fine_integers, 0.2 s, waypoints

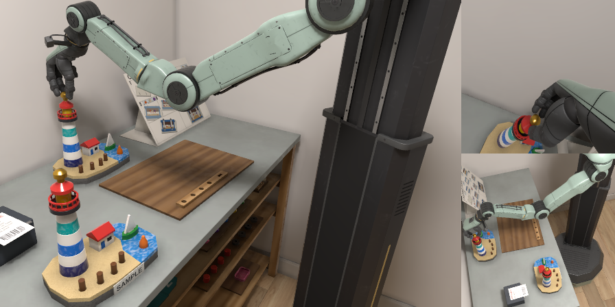R 489 -656 277, -1 -1 -100, 29 -96 0, 28, tips 19 32 149, 31 79 150, 8 80 150, -13 50 73. Base. Camera 692 549 634, -51 -74 -43, -84 54 6
48939,-65556,27692,31040,4550,-96,2783,1885,3238,14850,3117,7887,14977,751,7976,14982,-1325,4960,7312,0,0,0

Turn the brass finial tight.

48910,-65531,27717,29931,9488,42,2778,1906,3185,14841,3113,7918,14975,850,7952,14981,-1325,4860,7912,-15,1,2
